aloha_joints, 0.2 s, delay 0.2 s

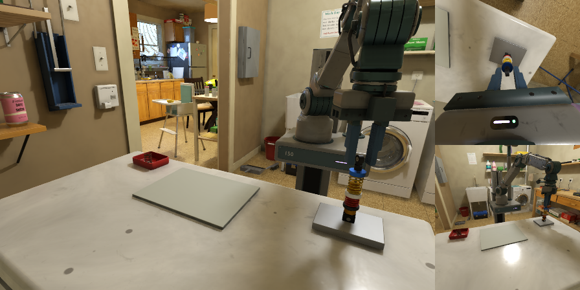R joints -31 40 -26 72 17 72 161, 641 167 150, 0 0 -100, -41 91 0, 26. Torso joints 475. Camera 1136 149 307, -83 -48 -30, -50 87 0
[-0.547, 0.696, -0.460, 1.253, 0.302, 1.261, 2.807, 0.23, 0.475]

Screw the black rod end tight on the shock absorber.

[-0.511, 0.686, -0.397, 1.253, 0.259, 1.253, 2.548, 0.23, 0.475]
